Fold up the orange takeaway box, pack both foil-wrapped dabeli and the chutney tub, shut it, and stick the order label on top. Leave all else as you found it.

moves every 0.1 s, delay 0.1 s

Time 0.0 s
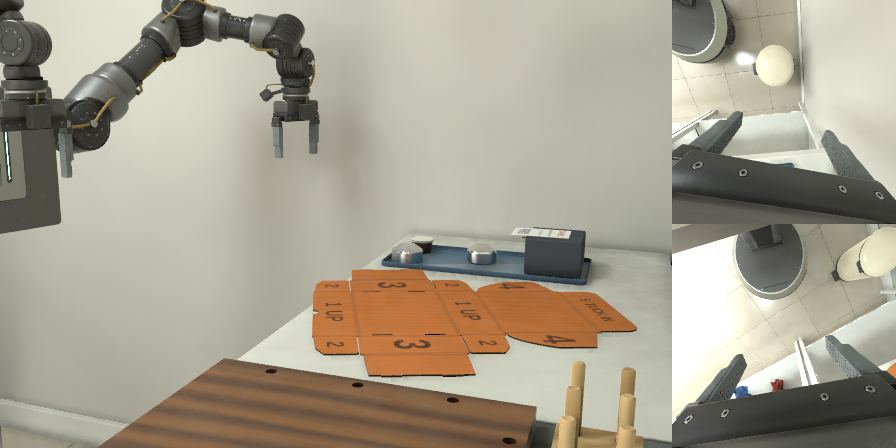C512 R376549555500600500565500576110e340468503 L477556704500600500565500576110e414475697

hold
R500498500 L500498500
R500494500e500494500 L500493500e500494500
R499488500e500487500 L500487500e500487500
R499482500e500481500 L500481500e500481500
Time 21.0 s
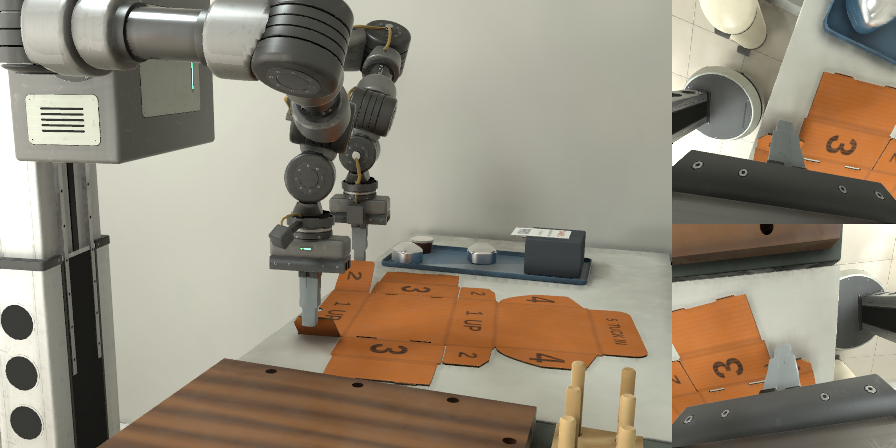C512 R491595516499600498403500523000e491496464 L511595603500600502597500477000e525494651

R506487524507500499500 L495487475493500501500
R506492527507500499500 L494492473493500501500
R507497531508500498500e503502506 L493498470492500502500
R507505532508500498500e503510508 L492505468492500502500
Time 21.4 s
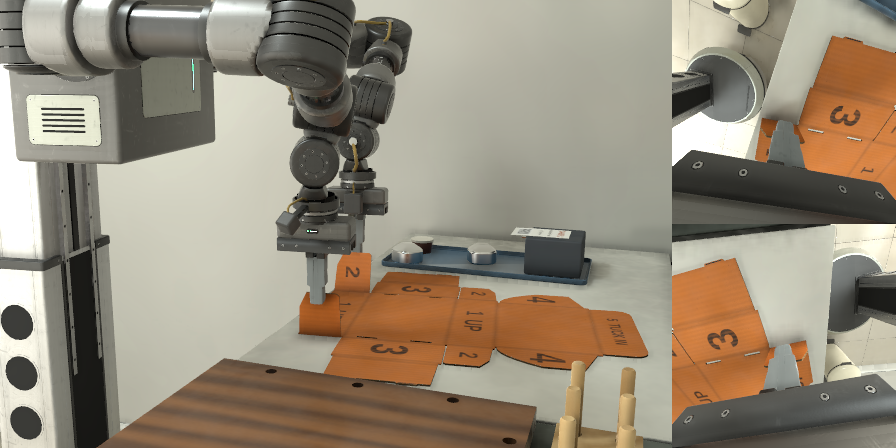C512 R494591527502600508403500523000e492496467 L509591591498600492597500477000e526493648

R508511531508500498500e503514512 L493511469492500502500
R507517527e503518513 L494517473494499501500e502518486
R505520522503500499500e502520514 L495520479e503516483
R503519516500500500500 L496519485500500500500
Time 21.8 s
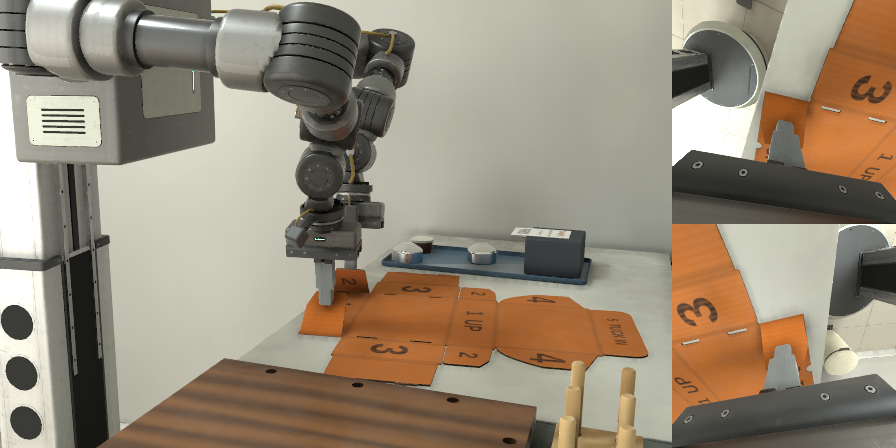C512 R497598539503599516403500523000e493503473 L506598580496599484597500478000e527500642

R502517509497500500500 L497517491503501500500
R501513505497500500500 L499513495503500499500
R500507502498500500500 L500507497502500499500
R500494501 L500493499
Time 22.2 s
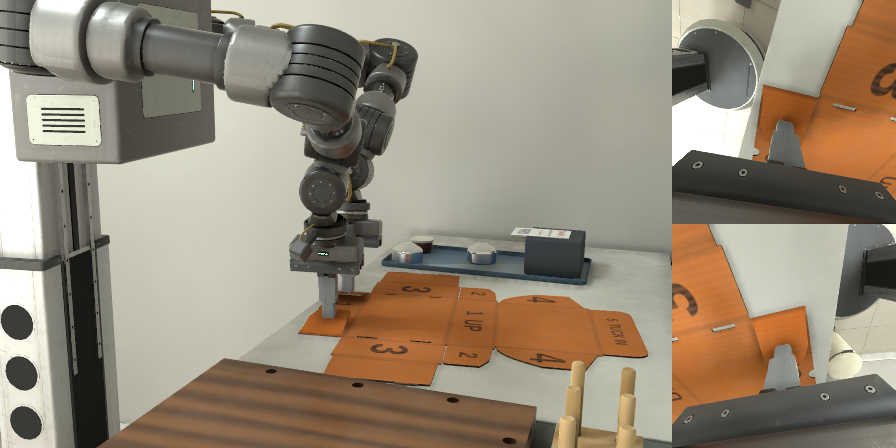C512 R497603542503599512403500523000e494507479 L506604577497599487597500477000e527505635

R499480499501500500500 L500480500499500500500
R498467492 L501468507
R496462483 L504462517
R493466473498500501500 L506466527502500500500
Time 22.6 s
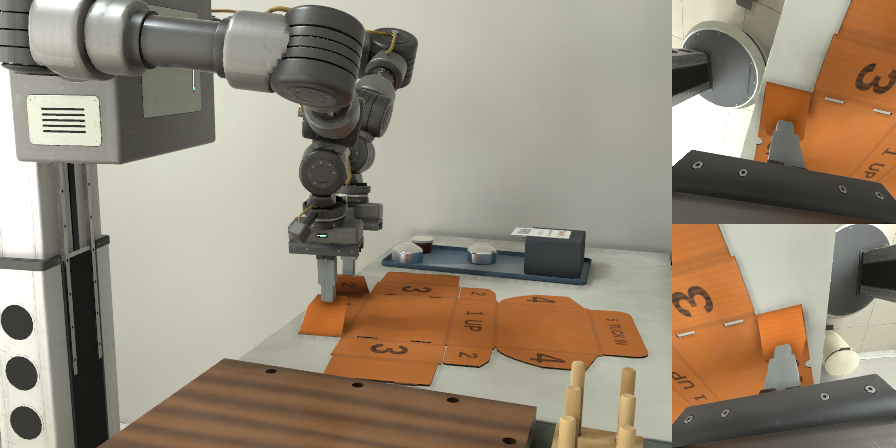C512 R496591538503599513403500523000e494498474 L507591580497599486597500477000e528495641

R495475466497500501500e493473475 L510475532504500500500e495471528
R511486465496500500500 L525486527503500499500
R528496466496500499500 L540495517503500498500
R538503468496500499500 L548503513503500497500
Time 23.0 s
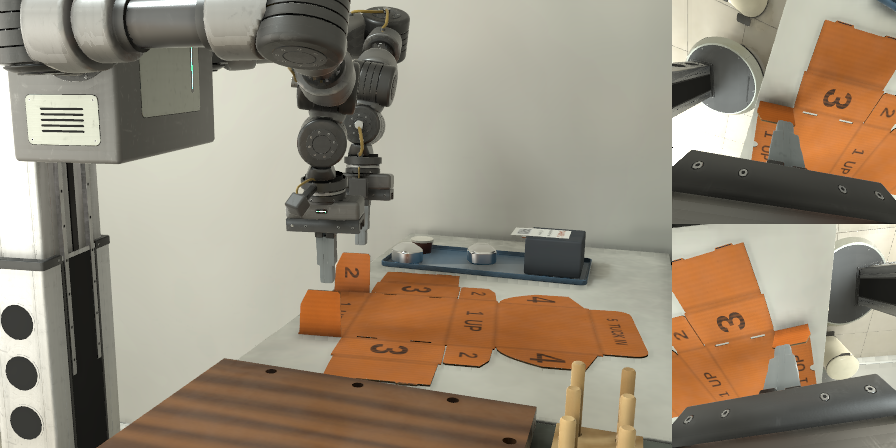C512 R499584526503600509403501523000e492490466 L514584591499599490597499477000e526487650

R540507468496500500500 L550507511503500497500
R540511470496500500500 L548512509504500498500
R539515472495500500500e503504506 L547516508505500498500e504505484
R539519474494500500500e506506514 L546519506506500498500e506507477
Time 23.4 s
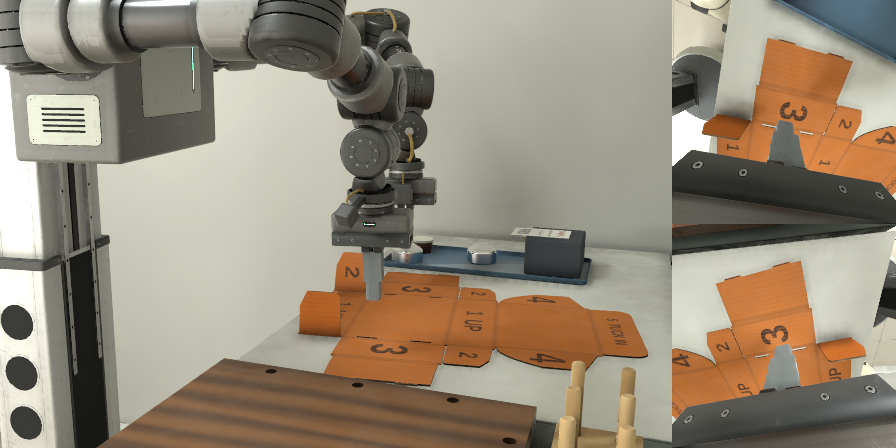C512 R518589511503600502403502523000e490491462 L538589595502600497597498477000e526488649

R540520476494500500500 L547520506506499498500e506510474
R539521475494501501500 L547522505506500498500
R538521476494501501500 L545521504506500498500
R533519479495500500500 L539518504505500498500
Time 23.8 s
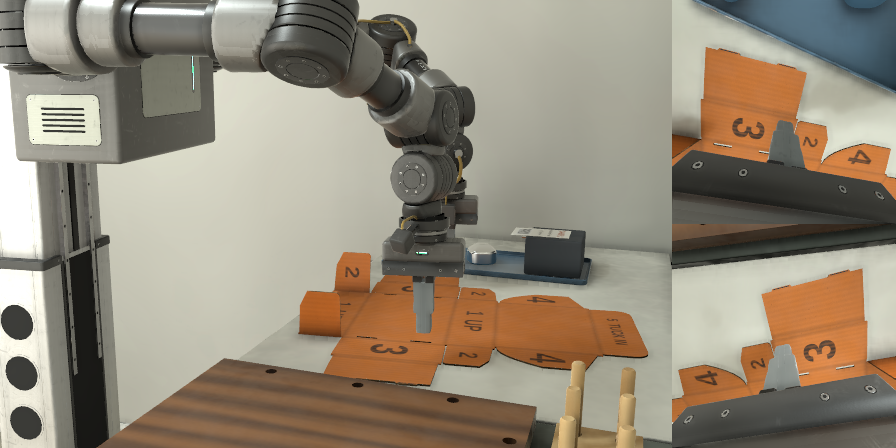C512 R535598499501600493403502523000e494496472 L559598598504600506597498477000e528494636

R527515484496500500500 L531515503504500498500
R515508491497500500500 L517508501
hold
L500500500
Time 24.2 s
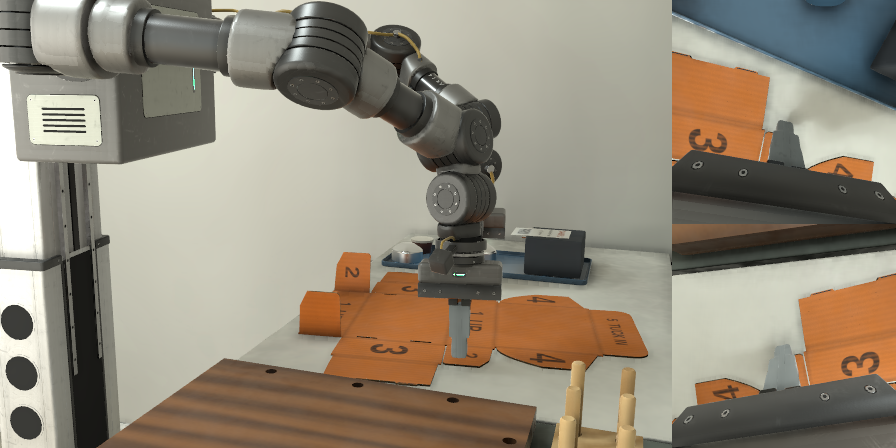C512 R543602495500599489403503523000e495501479 L567602598505599509597497477000e528498629

hold
hold
R501500500
hold
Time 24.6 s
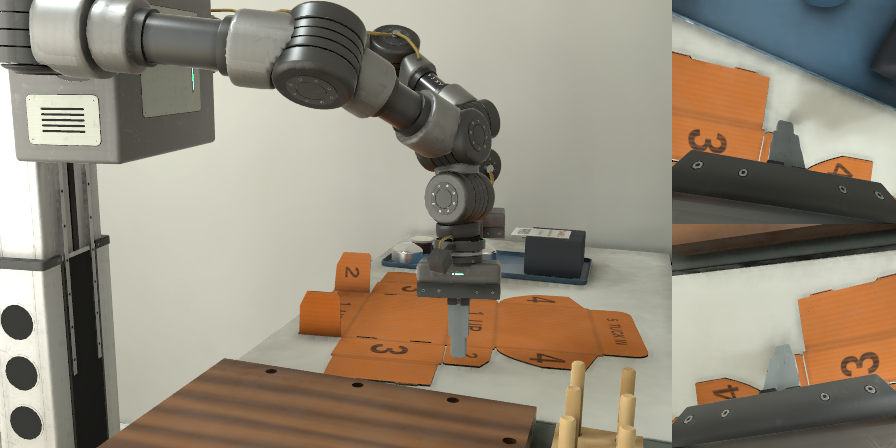C512 R542602495501599489403503523000e495501479 L567602598505599509597497477000e528498629

R501503501 L501502500
R502508501500500501500 L503507498501500501500
R502511501500500502500 L503511497
R502510500 L502510498
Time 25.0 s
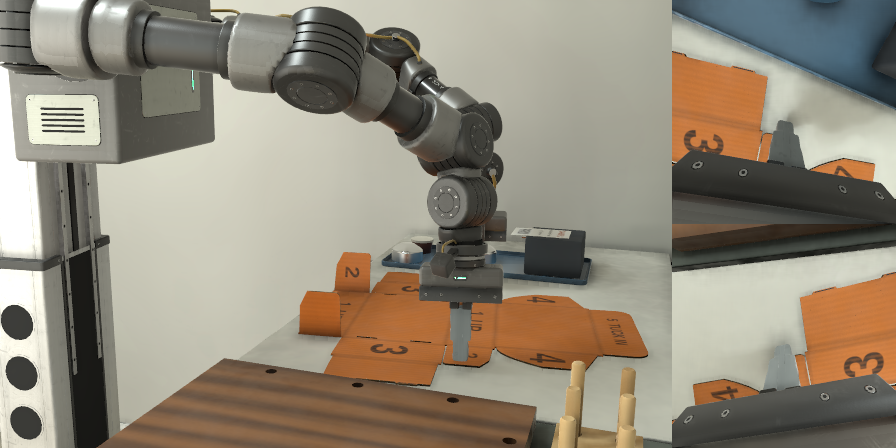C512 R543604495500599489403502523000e495502480 L568604598504599510597498477000e528500627

R501508500 L500508499
R499506501 L499507499
R500505503 L498505497
R502503507 L498504492
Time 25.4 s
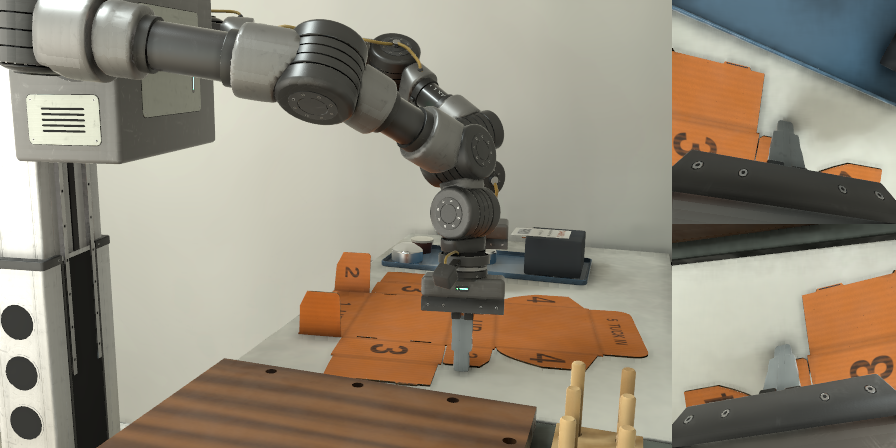C512 R543607495499599489403502523000e496505483 L568607597505599510597498477000e528503625

R502501509 L497502490
R502497506501500500500 L498499492499501501500
R501496501 L500497498
R499497498 L500498501
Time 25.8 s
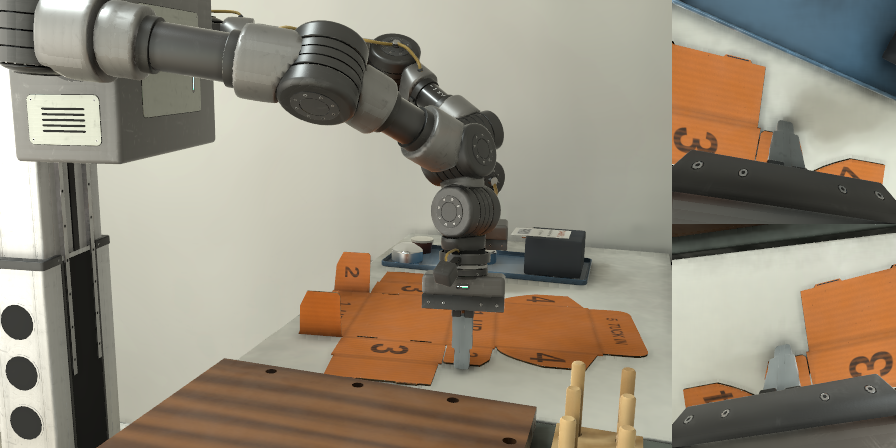C512 R544606497499599489403501523000e496505485 L568606596504599510597498476000e528503624

R498501497 L500501503
R499504498 L500505503
R501505503 L500505499
R503503508 L499504494
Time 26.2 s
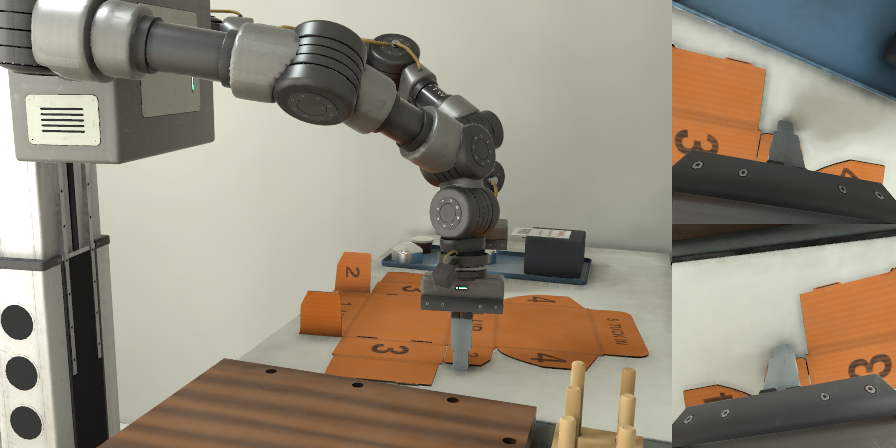C512 R543607496499599489403502523000e496506484 L568607596504599510597498476000e528503624

R503501510 L498502492
R502498507 L498499492
R502493507 L498494492
R502486507 L498488491
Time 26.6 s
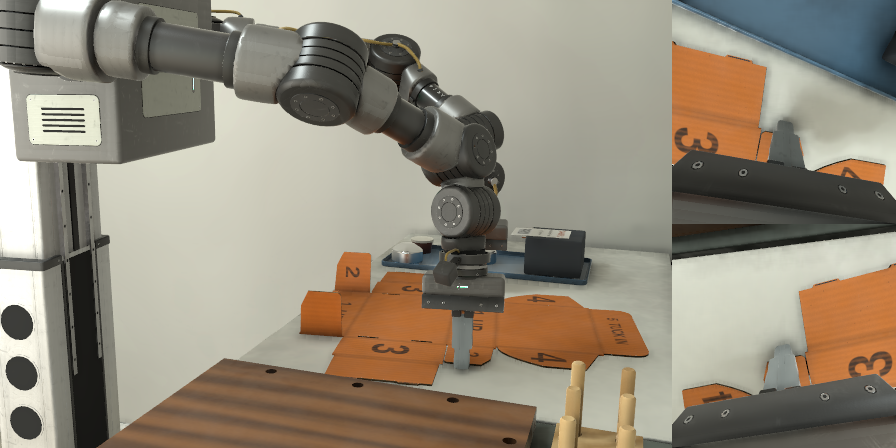C512 R544607497498599488403501523000e496506486 L568607596504599511597499477000e528503623

R501487508 L498487491
R500493507
hold
R502501506
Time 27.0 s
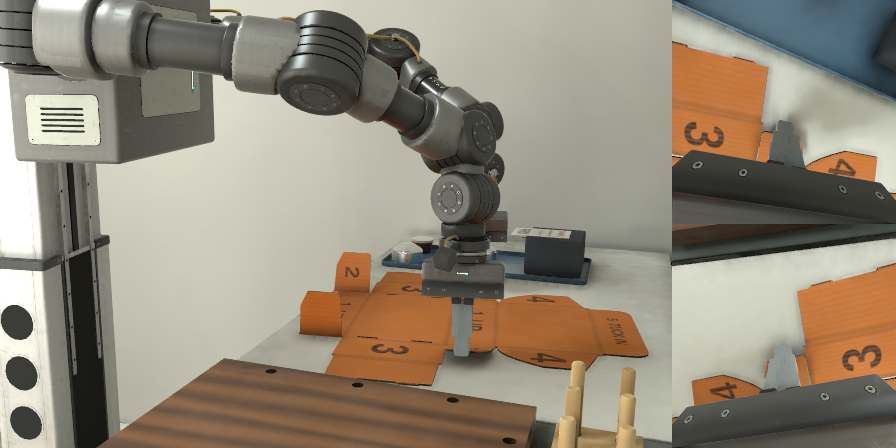C512 R544602497499599488403502523000e496503484 L567603595505599512597498477000e528500624

hold
hold
hold
R501498505 L499497491
R501495504 L498495489
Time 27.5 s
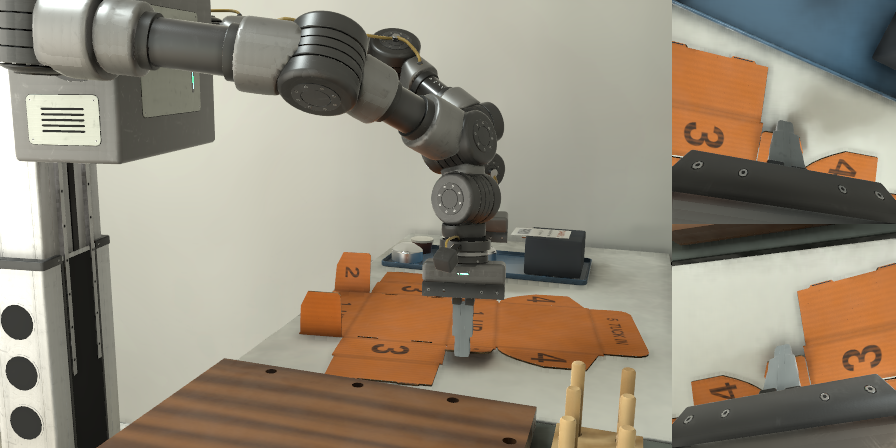C512 R544603497499599488403501524000e496503485 L568603595504599512597498477000e528500624

R502492506505500499500 L498491487495500501500e501491502
R502489510508500498500 L497488486492500502500
R503485515509499498500e500486487 L496485483491501502500
R504483520508499498500 L495483478491501502500
